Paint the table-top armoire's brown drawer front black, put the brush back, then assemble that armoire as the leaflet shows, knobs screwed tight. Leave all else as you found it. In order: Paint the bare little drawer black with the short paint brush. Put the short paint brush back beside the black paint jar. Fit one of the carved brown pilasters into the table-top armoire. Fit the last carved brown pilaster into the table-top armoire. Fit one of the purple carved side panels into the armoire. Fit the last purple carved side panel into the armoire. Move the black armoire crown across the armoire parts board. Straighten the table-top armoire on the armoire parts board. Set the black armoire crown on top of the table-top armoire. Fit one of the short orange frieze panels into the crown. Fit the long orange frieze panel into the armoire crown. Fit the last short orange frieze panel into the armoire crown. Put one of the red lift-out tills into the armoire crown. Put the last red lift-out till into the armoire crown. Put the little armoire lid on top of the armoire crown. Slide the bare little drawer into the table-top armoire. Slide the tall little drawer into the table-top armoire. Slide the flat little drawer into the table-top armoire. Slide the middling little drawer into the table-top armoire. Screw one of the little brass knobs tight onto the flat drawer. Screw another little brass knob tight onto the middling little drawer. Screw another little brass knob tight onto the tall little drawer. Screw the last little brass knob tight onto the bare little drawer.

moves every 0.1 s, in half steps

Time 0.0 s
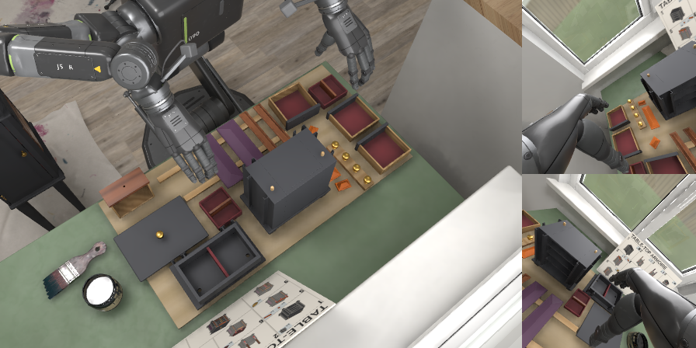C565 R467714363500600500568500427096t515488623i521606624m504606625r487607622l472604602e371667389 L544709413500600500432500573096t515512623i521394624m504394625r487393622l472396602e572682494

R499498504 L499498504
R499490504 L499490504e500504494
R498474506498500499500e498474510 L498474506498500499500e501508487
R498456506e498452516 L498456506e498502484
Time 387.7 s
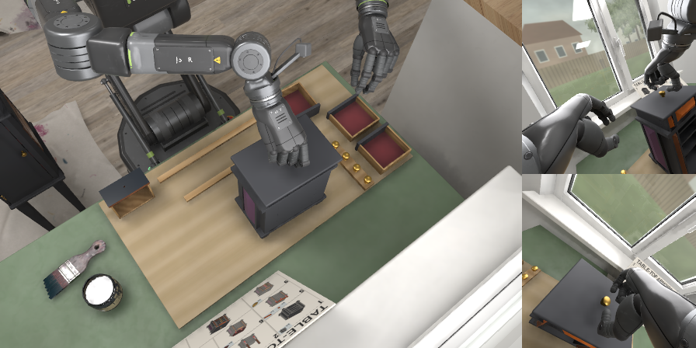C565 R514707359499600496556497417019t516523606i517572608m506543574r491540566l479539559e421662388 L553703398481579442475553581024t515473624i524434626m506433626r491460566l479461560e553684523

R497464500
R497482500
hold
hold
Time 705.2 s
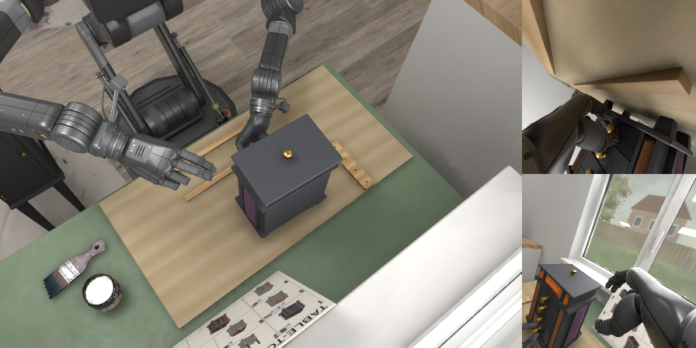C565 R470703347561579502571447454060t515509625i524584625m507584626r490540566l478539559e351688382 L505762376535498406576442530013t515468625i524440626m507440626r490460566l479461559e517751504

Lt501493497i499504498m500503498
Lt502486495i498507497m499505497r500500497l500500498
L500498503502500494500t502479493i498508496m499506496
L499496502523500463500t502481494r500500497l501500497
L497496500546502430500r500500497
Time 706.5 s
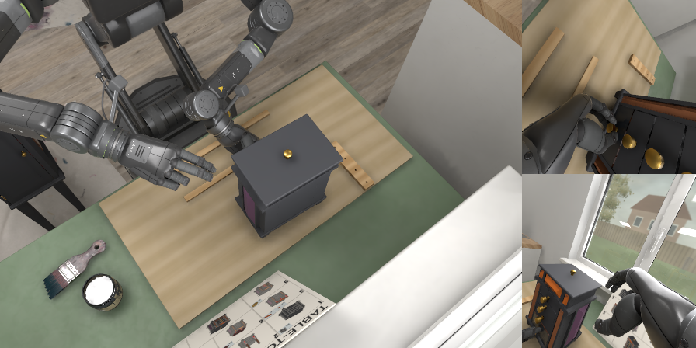C565 R470703347561579502571447453060t515509625i524584625m507584626r490540566l478539559e351688382 L504762376552521417452427451011t515467624i524441625m506441624r490460558l479460553e506729466

L497500500559498409500
L499498502555498414500t501482494r500498499l500499499e407508460
L499498502537498445500
hold
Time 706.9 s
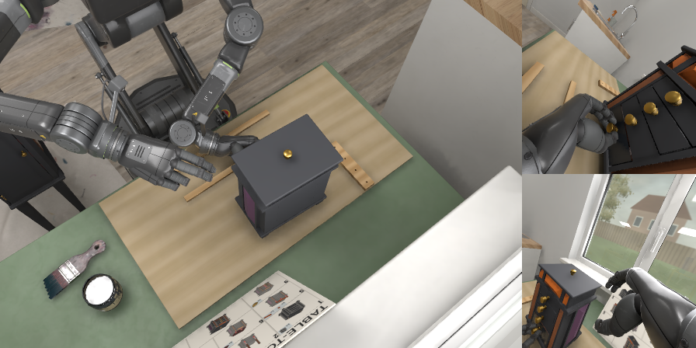C565 R470703347561579502571447453060t515509625i524584625m507584626r490540566l478539559e351688382 L504762376564517425426484434011t515466624i524441625m506441625r490458556l478459551e490728458

L500496503502500497500
hold
hold
L500498503t501491498i499505499m500503499
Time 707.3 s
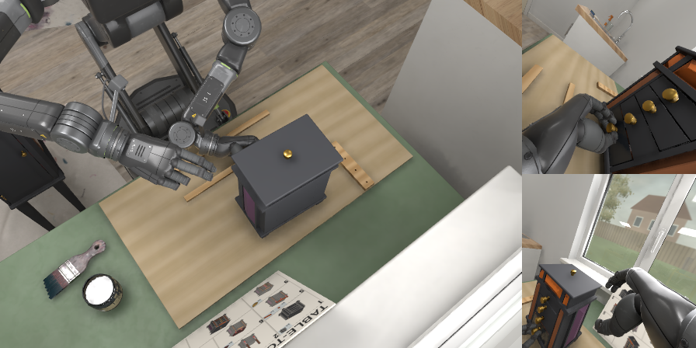C565 R470703347561579502571447454060t515509625i524584625m507584626r490540566l478539559e351688382 L504762376564517425426486434011t514466624i524441625m506441625r490458556l478459551e489728458

L500498503495500506500t501500500i500501500m500501500
L502498504475500536500t500501500i500499500m500499500
L504496505454500570500t500501500i500498500m500498500
L506496505442500589500t500502500i500498500m500498500e583506546
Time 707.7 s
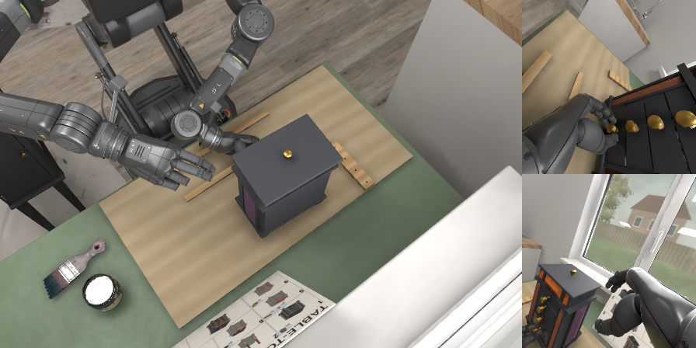C565 R470703347561579502571447453060t515509625i524584625m507584626r490540566l478539559e351688382 L504762376558521421438448441015t514469625i524439626m506439625r490458556l478459551e496729461

L505498506441500591500i500498500m500498500e582512557
L504498505441500591500m500499500e575528570
L504498505441500591500
L504500505440500592500
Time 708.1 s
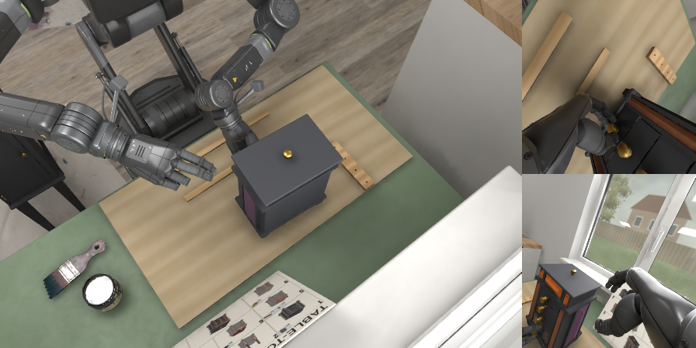C565 R470703347561579502571447453060t515509625i524584625m507584626r490540566l478539559e351688382 L505762376545519413490404474018t514470625i524437626m506437625r490458556l478459551e512734474

L504500505438500591500
L502502504439500590500i500499500r500502502l500501502
L500504503438502591500r500503503l501502503
L500504503438502591500m500499500r500501506l501502505
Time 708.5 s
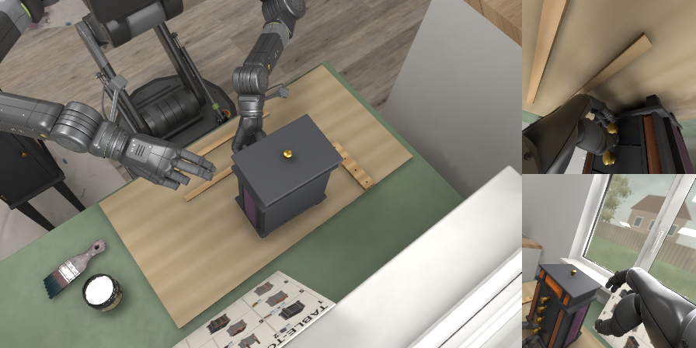C565 R470703347561579502571447454060t515509625i524584625m507584626r490540566l478539559e351688382 L505762376536507407553416514018t514470625i524437626m506437625r490460558l478460553e518746494

L501502506442500586500r500500505l500500503e492544574
L502502504463500555500l500500503
L502502504484500521500r500500502
L499500502r500500502l500500502
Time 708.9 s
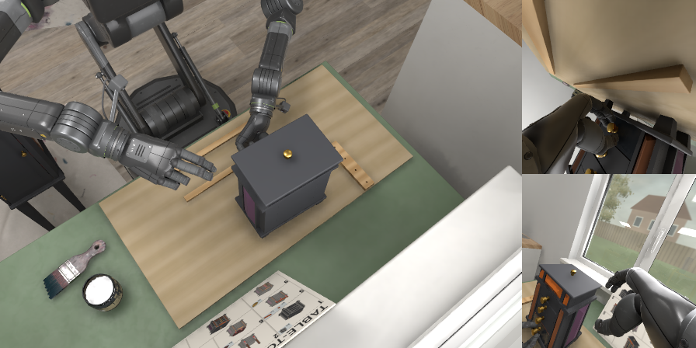C565 R470703347561579502571447453060t515509625i524584625m507584626r490540566l478539559e351688382 L505762376536498407576443530019t514470625i524436626m506436625r490460563l478461557e517751504

Lr500500502
Lr500500502l500500502
Lt501494500i500506500m501504500r500500502l501501502
hold
Lt501496500i500506500m500504501
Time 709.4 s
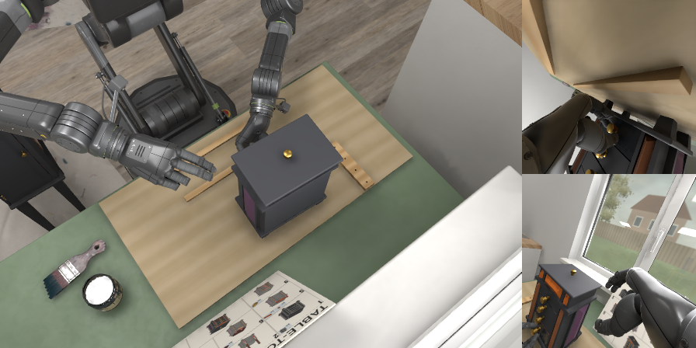C565 R470703347561579502571447453060t515509625i524584625m507584626r490540566l478539559e351688382 L505762376536498407576442530014t515468625i524440626m507439625r490460566l479461559e517751504

Lt500500499i499502499m500502500
Lt501491497i499505498m500503498r500500499
Lt502484495i498507497m500505497r500500497l500499498
Lt502479493i498509497m499506497l501500497
Li498509497r500500497
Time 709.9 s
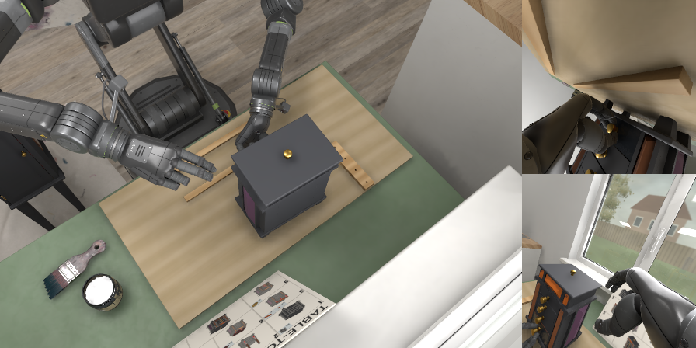C565 R470703347561579502571447453060t515509625i524584625m507584626r490540566l478539559e351688382 L505762376536498407576442530011t515467624i524441625m506441625r490460564l479461558e517751504

L499498502513500480500t502481494m499507497r500500497l501500497
L499496502536502447500i498510497m500507497r500500497
L499496502553502420500r500500497l500500498e504464432
L500494500559500409500r500500497l500500498
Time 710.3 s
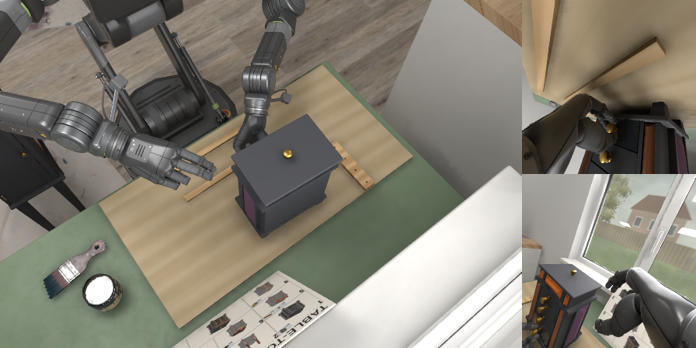C565 R470703347561579502571447454060t515509625i524584625m507584626r490540566l478539559e351688382 L505762376535506406553416514011t514467624i524441626m506441625r490460560l479461555e518747497

L500494500561498406500
L500494500561498406500r500499497l500499498
L500496500560498408500
L499496502561498410500
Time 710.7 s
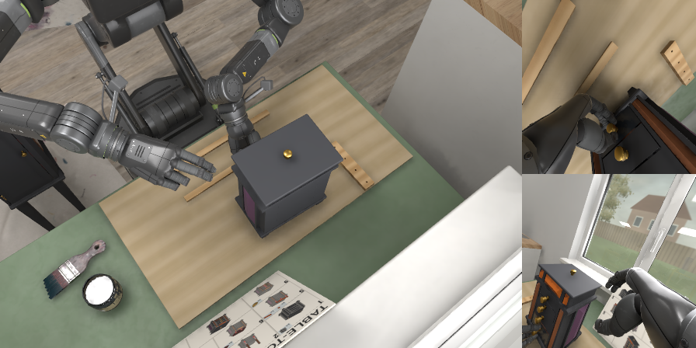C565 R470703347561579502571447453060t515509625i524584625m507584626r490540566l478539559e351688382 L505762376544518412489404475011t514467625i524442626m506441625r491459557l479460552e514735477

L499498502563498407500
L497498500561500406500r499499499l500499499
L497500500560500408500
L498500499560498408500e403494449
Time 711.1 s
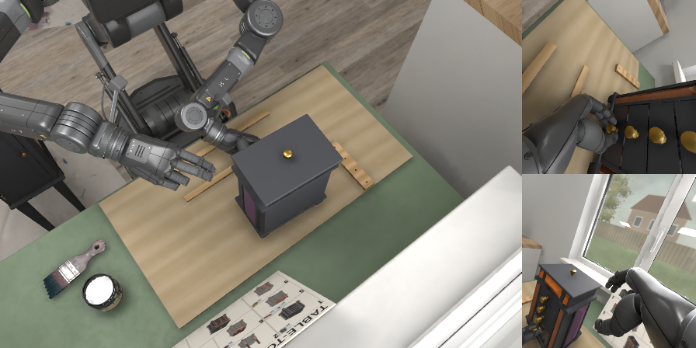C565 R470703347561579502571447453060t515509625i524584625m507584626r490540566l478539559e351688382 L504762376557520420437449442011t515467625i524441626m506441625r490458556l478459551e499727461

L500498500547498428500e419512471
L500498503525498464500r500498499l500499500
hold
hold
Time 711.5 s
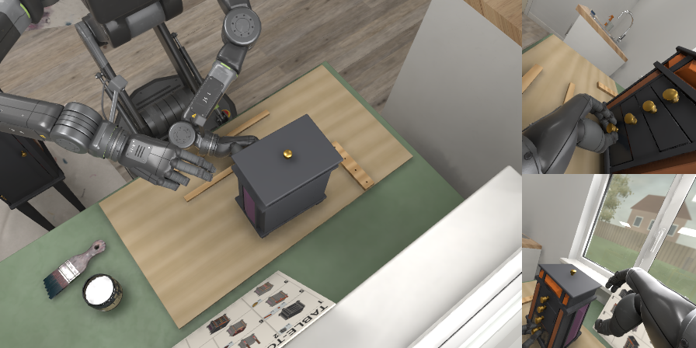C565 R470703347561579502571447453060t515509625i524584625m507584626r490540566l478539559e351688382 L505762376564516425426485434011t514467625i524441626m506441625r490457556l478458551e489729458

L500498503500500500500
Lt502486496i499507498m500505498
Lt500495499i500502499m500502499
L500498503495500506500t500501500i500499500m500499500
L502496504477500537500t500501500m500499500
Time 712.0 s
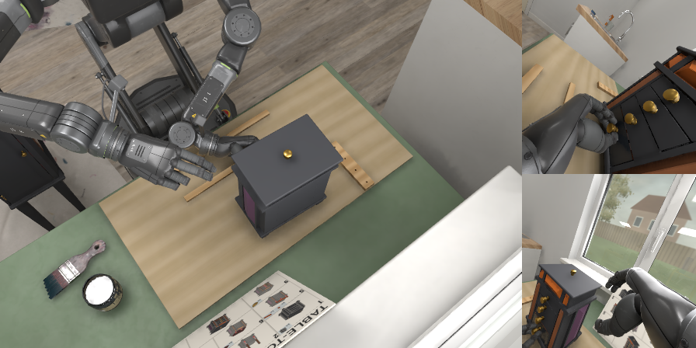C565 R470703347561579502571447454060t515509625i524584625m507584626r490540566l478539559e351688382 L504762376564517425427484434013t514468625i524440626m506440625r490457556l478458551e489729458

L504496505454500570500t500502500i499498500m500498500
L506496505442500586500t500502500i499498500m500498500e583504543
L505496504438500591500t500503500i500497500m500497500e583510556
L504496505440500592500m500499500
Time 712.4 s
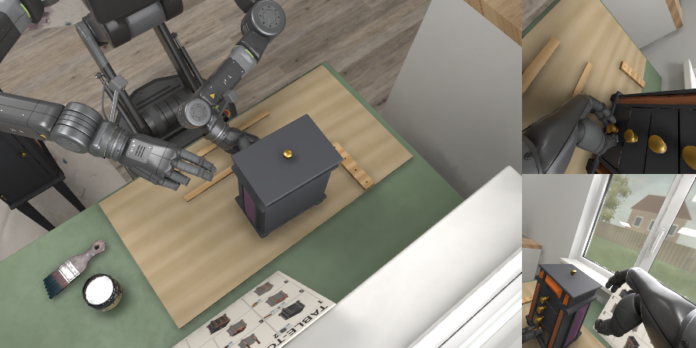C565 R470703347561579502571447454060t515509625i524584625m507584626r490540566l478539559e351688382 L505762376553521418453426451017t514470625i523438626m506437625r490457556l478458551e505730466

L504498505440500592500t501503500
L505500504441500591500t501501500i500499500r500501501l500500501
L503502502439502590500t501500500r500502502l501502502
L502502504439502590500t501499500r500502502
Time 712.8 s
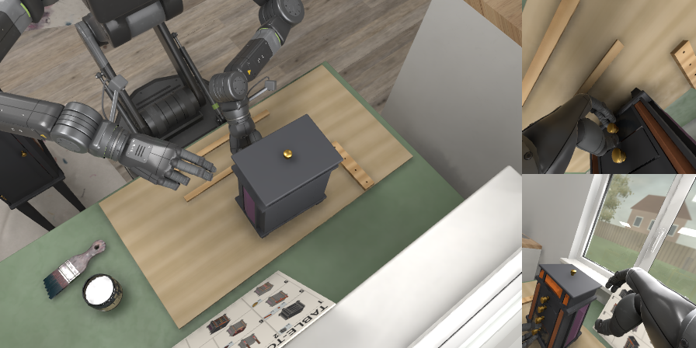C565 R470703347561579502571447454060t515509625i524584625m507584626r490540566l478539559e351688382 L505762376541515410514402490020t514472625i524436626m506437625r490458557l478458552e516740484

L502504504439502590500l500500501
L502504504438500591500r500500502l500500502e496556588
L502504504442500586500m500499500r500500502
L502502504463500555500
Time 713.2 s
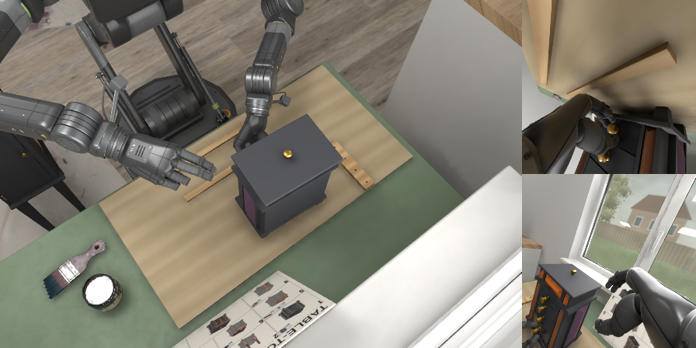C565 R470703347561579502571447453060t515509625i524584625m507584626r490540566l478539559e351688382 L505762376535501406571434526020t515471625i524436626m506437625r490459559l478459554e517750502

L503500502484500521500i500500499r500500502l500500502
L499500502
Lr500500502
Lt500499500r500500502l501500502
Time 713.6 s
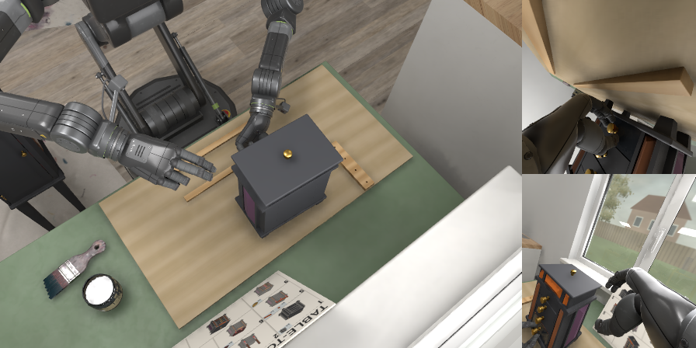C565 R470703347561579502571447453060t515509625i524584625m507584626r490540566l478539559e351688382 L505762376536498407576443530020t515471625i524436625m506436625r490459561l478460556e517751504

Lr500500502
Lt500496499i500502500m500502500r500501504l501501503
Lt500494499i500504500m500504500
Lt500494500m500504500
Lt500501500i500504500m500505500
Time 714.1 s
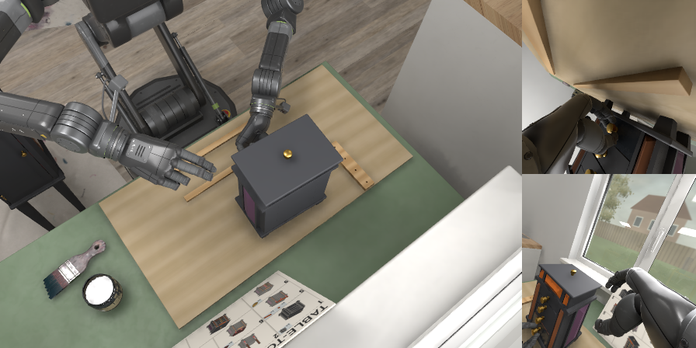C565 R470703347561579502571447454060t515509625i524584625m507584626r490540566l478539559e351688382 L505762376536498407576443530014t515468625i524439625m506439625r490460566l479461559e517751504

Lt501500500i500501500m500501500
Lt501493498i499502499m500503499
Lt502484495i499504498m500504497r500500497l500500497
Lt502480494i499506498m500507497
L500498503505500494500t502482494i499507498r500500497l501500497
L498498503525502464500m499507497r500500497l501499498e497492475
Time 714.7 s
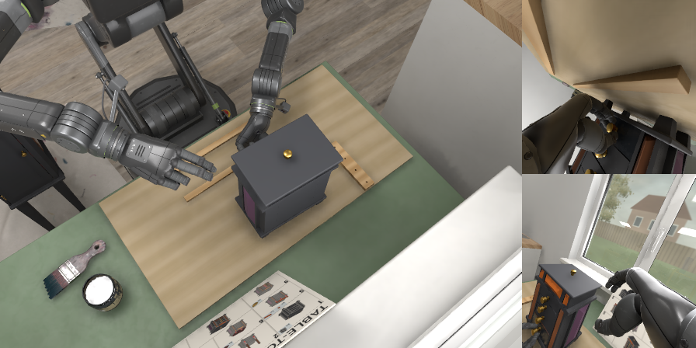C565 R470703347561579502571447454060t515509625i524584625m507584626r490540566l478539559e351688382 L505762376536498407575441530011t515466624i524440625m506440625r490460563l479461557e517751504

L497496500546502430500l501499498
L497496500557500412500r500500497l500500498
L500496500559498409500m500507497r500500497l500500498
L500496500560498408500
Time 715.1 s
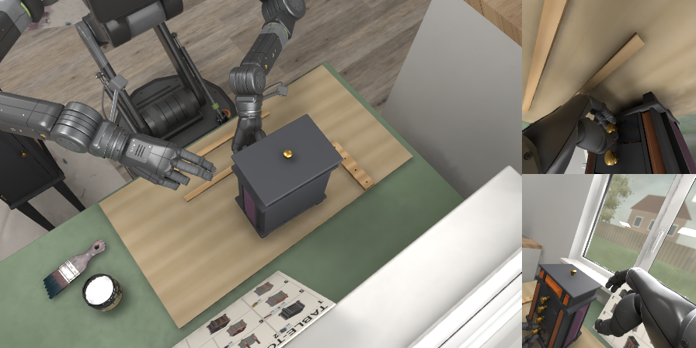C565 R470703347561579502571447453060t515509625i524584625m507584626r490540566l478539559e351688382 L505762376537511408530405501011t515466624i524440625m505441625r490460560l479460554e517743490

L500496500563498407500t501484494r500499497l500499498
L499496502563498407500
L499498502562498409500
L499498502561500410500t500483495r499499499l500499499
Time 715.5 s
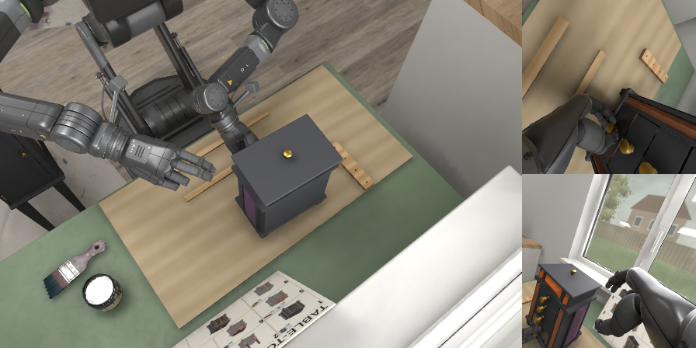C565 R470703347561579502571447453060t515509625i524584625m507584626r490540566l478539559e351688382 L505762376549520415466415460011t516467624i524440625m506441625r490459557l478459552e509731470

L497500500560500408500
L497500500560498408500
L498500499555498414500r500498499l500500499e406508461
L500498500537498445500
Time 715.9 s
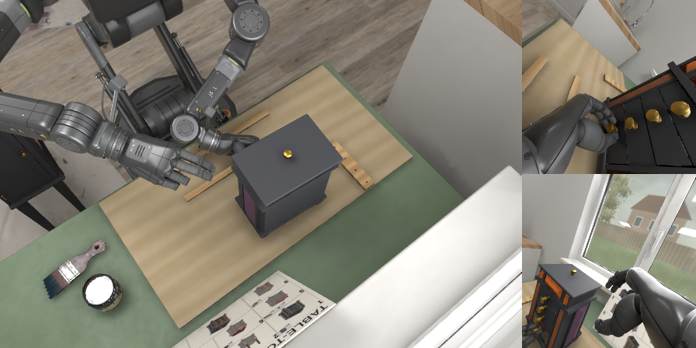C565 R470703347561579502571447454060t515509625i524584625m507584626r490540566l478539559e351688382 L504762375562517424428475436011t515466624i524440625m506441625r490458556l478458551e492727458

hold
L502496504502500497500
hold
hold
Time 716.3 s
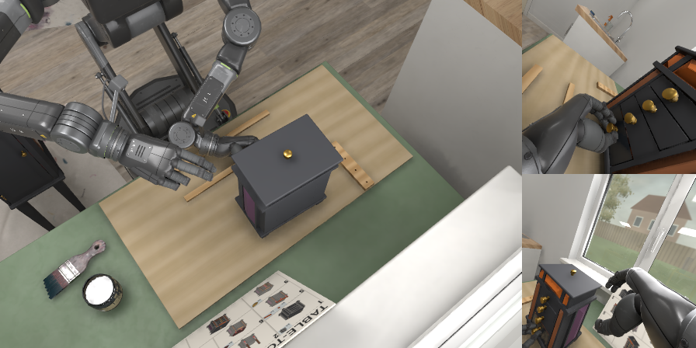C565 R470703347561579502571447454060t515509625i524584625m507584626r490540566l478539559e351688382 L504762375564517425426486434011t515466624i524440625m506441625r490457556l478458551e489728457

Lt499484494
Lt500492498i499504499m500503499
L500498503499500502500t501500500i500501500m500501500
L502498504487500520500t500501500i500499500m500499500
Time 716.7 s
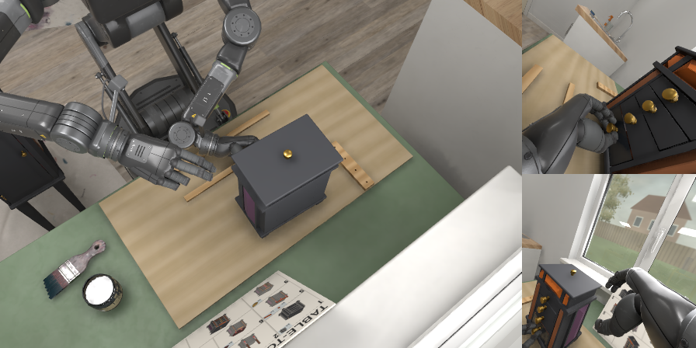C565 R470703347561579502571447454060t515509625i524584625m507584626r490540566l478539559e351688382 L504762376564517425426485434012t515467625i524440625m506440625r490457556l478458551e489728457

L502498504463500555500t500501500i500498500m500498500
L505496504445500582500t500501500i500497500m500498500
L506496505441500591500t501501500m500498500e584508551
L505496506440500592500t501502500i500498500e580518563
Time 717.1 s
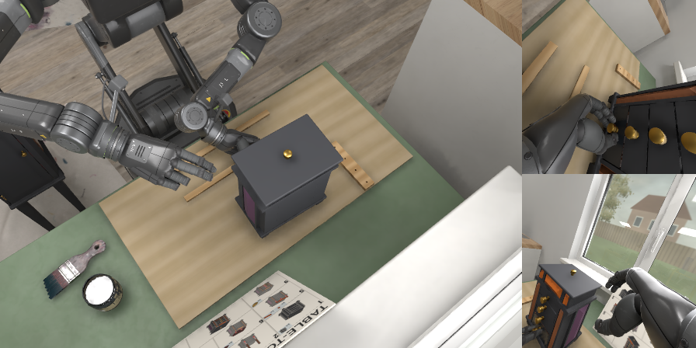C565 R470703347561579502571447454060t515509625i524584625m507584626r490540566l478539559e351688382 L505762376554521419447433447017t514469625i524437625m506438625r490457556l478458551e503730465

L504498505440500592500i500500499
L504500505440500592500i500501500
L503500502438500591500i500501500r500501501l500500501
L503502502438500591500
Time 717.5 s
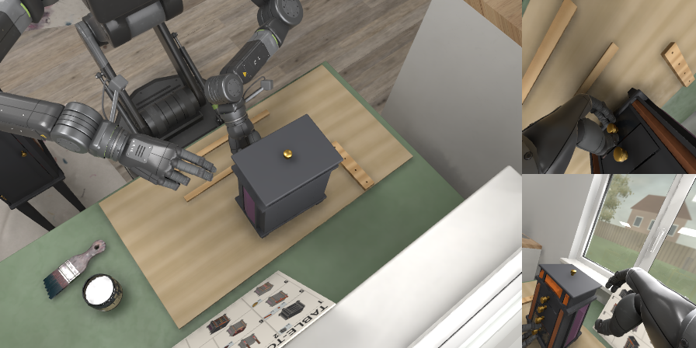C565 R470703347561579502571447454060t515509625i524584625m507584626r490540566l478539559e351688382 L505762376542517411506401484018t515470625i524437625m506437625r490457556l478458551e515738482

L502502504438502591500
L502502504439502590500
L500504503438502591500
L502502504450500572500e491536558
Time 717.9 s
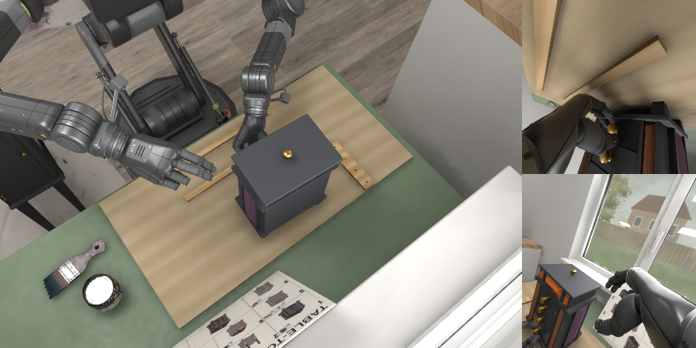C565 R470703347561579502571447454060t515509625i524584625m507584626r490540566l478539559e351688382 L504762376535503406565428523018t515471625i524437625m506437625r490458557l478458551e517749500

L504500505474500538500
hold
Li500499500r500500502l501502502
L499500502r500500503
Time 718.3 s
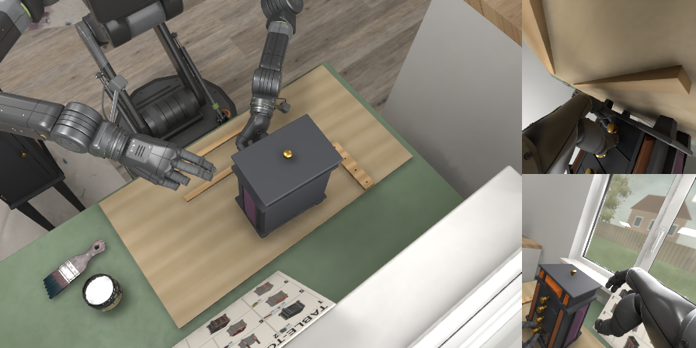C565 R470703347561579502571447453060t515509625i524584625m507584626r490540566l478539559e351688382 L505762376535498406576443530018t515471625i524437625m506437625r490458557l478459552e517751504

Ll501502502
Ll500500502
Lt500494500i500504500m501505500r500502507l501501506
hold
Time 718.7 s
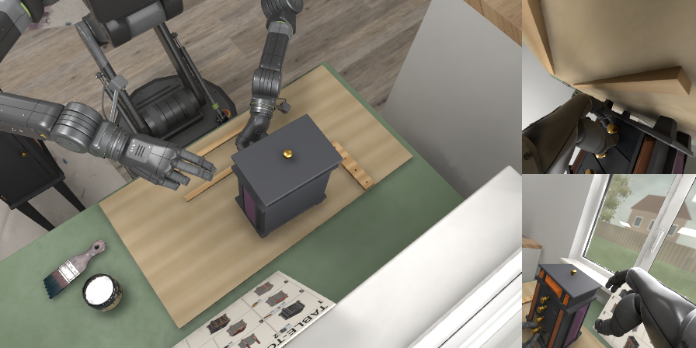C565 R470703347561579502571447454060t515509625i524584625m507584626r490540566l478539559e351688382 L505762376535498406576443530015t515469625i524438625m506439626r490459563l479461557e517751504

Lt500494500i500504500m500505500
Lt500499499i500505500m500501499
Lt500492497i499503499m499504498
Lt501485495i499505498m500507497r500500497l500499498
Lt501481495i498505498m500508497l501500497
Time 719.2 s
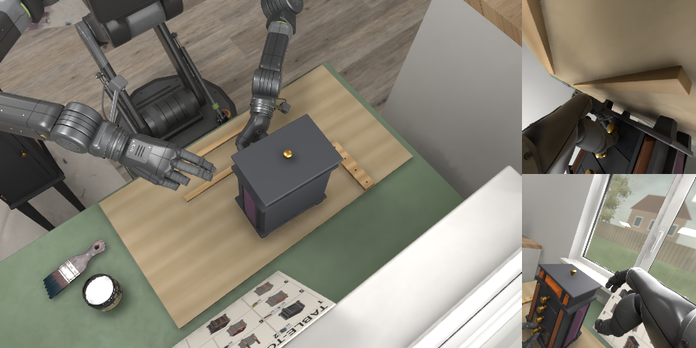C565 R470703347561579502571447453060t515509625i524584625m507584626r490540566l478539559e351688382 L505762376535498406576443530012t515467624i524440625m506441625r490460565l479461558e517751504

Lt501485496i499505498m500506498r500500497
L499498502513500480500r500500497l501500497
L497498500537500445500m499507497r500500497
L498496499553500420500t502485495i499506498l500500498
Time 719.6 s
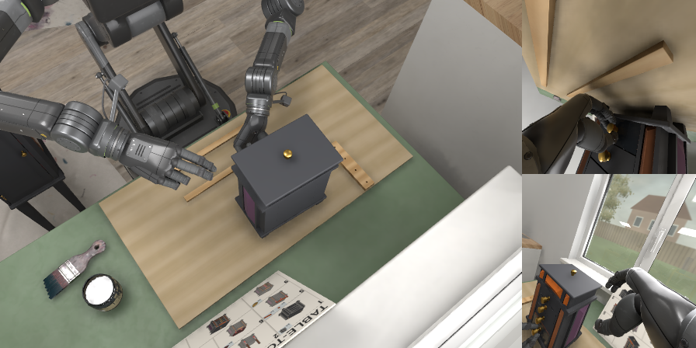C565 R470703348561579502571447454060t515509625i524584625m507584626r490540566l478539559e351688382 L505762376535504406559421519011t515467625i524440625m506441626r490460561l479461555e517749500

L500496500559500409500t502483495i499507498r500500497l500500498e500452414
L500496500560500408500t502481493m500508496l500500498
L500496500562498409500r500499497l500499498
L500496500562498409500
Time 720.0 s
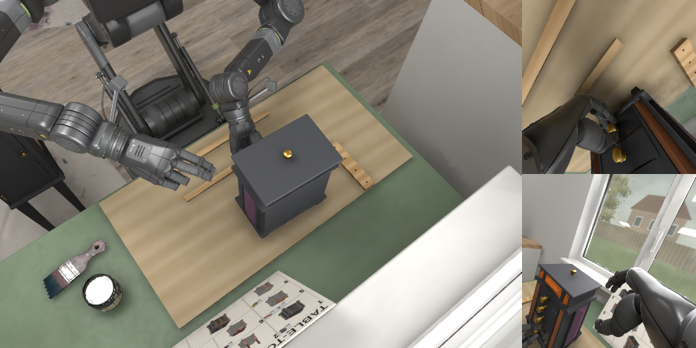C565 R470703347561579502571447453060t515509625i524584625m507584626r490540566l478539559e351688382 L504762376542517411497402480011t515467625i524440625m506442625r490459558l479461553e516738482

L500496500562498409500l500499499
L500498500561498406500i498507497r500499499l500499499
L501498498561500406500
L501500498562500409500
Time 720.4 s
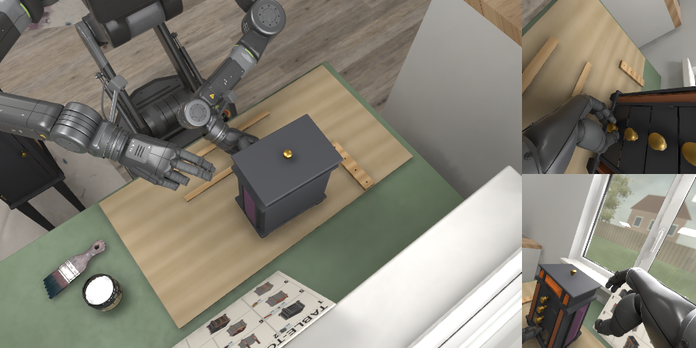C565 R470703347561579502571447453060t515509625i524584625m507584626r490540566l478539559e351688382 L504762375555521419441442444010t519466624i523439625m506442625r490458557l478459552e503728464

L501498498559498409500t498482494i499509497m500507497r499499499l500499499e405494450
L503496500546498429500t495483495e421512472
L503496500523498463500t493486495m500505498r499499499
Lt493485495m500506498r500499499
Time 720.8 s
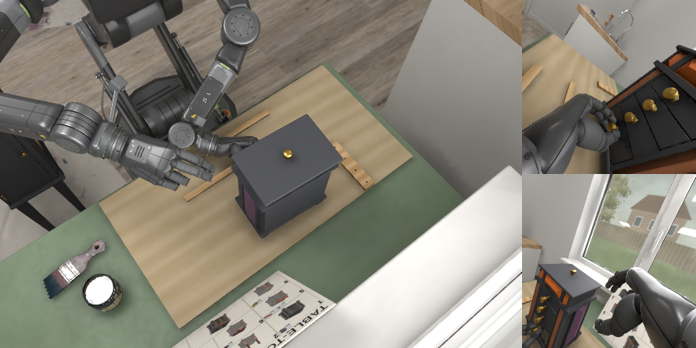C565 R470703347561579502571447453060t515509625i524584625m507584626r490540566l478539559e351688382 L504763375564516425426486434009t520465624i524439625m506442625r490458556l478458551e489729458

Lm500506497
Lt492485494
Lt495489497i498508498m500505498
Lt498496499i499503499m500502499
L504494501497500508500t500501500i500499500m500499500
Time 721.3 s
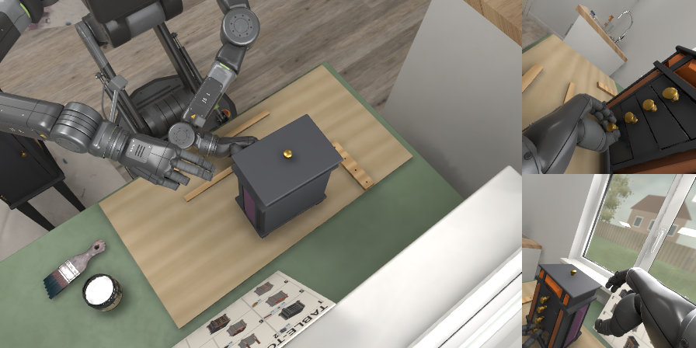C565 R470703347561579502571447454060t515509625i524584625m507584626r490540566l478539559e351688382 L504762375564516425426485434010t521465624i524438626m506442625r490457556l478458551e488729458

L506494502479500534500t500501500i500499500m500498500
L508494503459500564500t500502500i500498500m500498500
L508496503445500582500t500502500i500498500m500498500e579500538
L506496505442500586500t502502500i500498500m500498500e581506549
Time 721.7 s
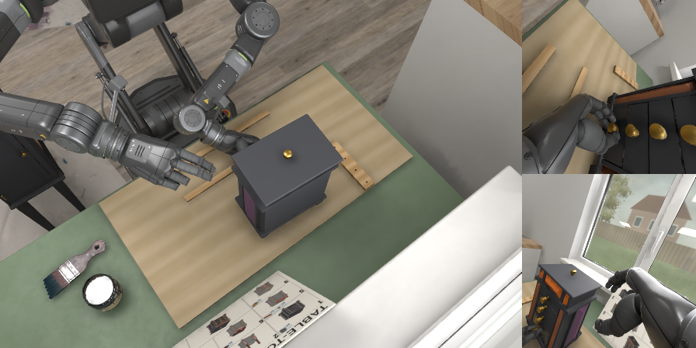C565 R470703347561579502571447454060t515509625i524584625m507584626r490540566l478539559e351688382 L504762376555521419444438445016t518469624i524436626m506440625r490457556l478458551e500729462

L506496505443498585500i500500499
L506498505443500588500i500501500m500499500
L505498504443500588500t503499500
L505496504445500582500t503498499
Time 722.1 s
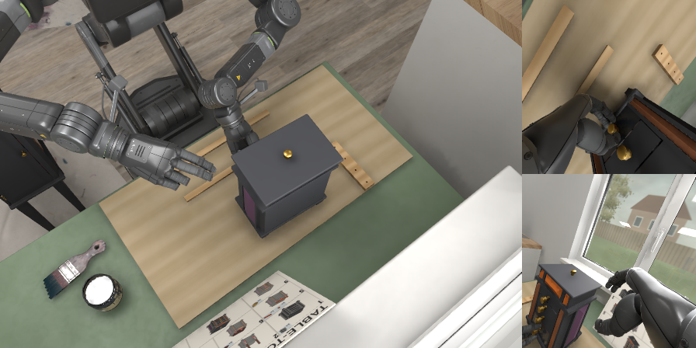C565 R470703347561579502571447454060t515509625i524584625m507584626r490540566l478539559e351688382 L505763376543518412495403477018t519470625i524436626m506438625r490457556l478458551e513735476

L505494504464500553500t503498499
Lt503498499
hold
hold
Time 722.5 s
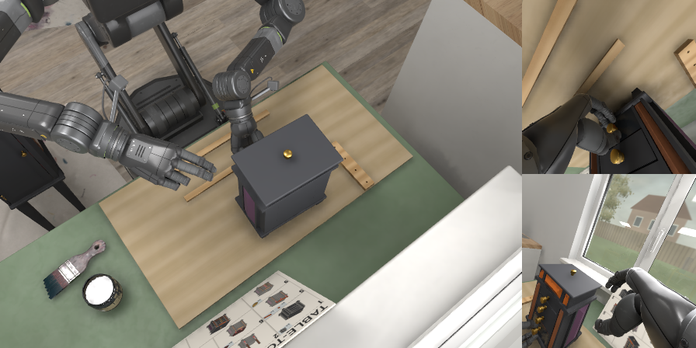C565 R470703347561579502571447453060t515509625i524584625m507584626r490540566l478539559e351688382 L505762376541516410510401487016t522468624i524437626m506438625r490457556l478458551e516739483

L500498503499500502500
L500498503t493498501i500506500m501505500r500503510l501503509
hold
Lt494503501i500506500r500502509
